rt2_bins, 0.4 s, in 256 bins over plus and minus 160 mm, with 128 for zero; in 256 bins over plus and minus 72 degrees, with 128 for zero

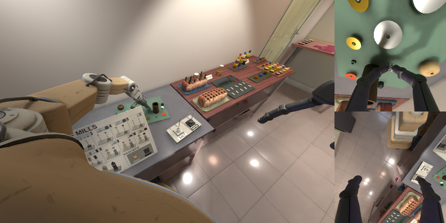R 375 -165 438, 0 0 -100, 0 100 0, 126, tips 0 -74 146, 0 74 147. L 532 479 42, 37 -8 -93, 22 98 0, 8, tips 0 13 146, 0 -12 147. Base. Head 30 48. Camera 85 41 678, 58 33 -75, 50 -87 0

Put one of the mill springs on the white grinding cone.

0 128 128 128 128 128 128 0 128 128 128 128 128 128 127 125 190 128 128 128 255 128 128 128 128 128 128 128 128 128 128 128
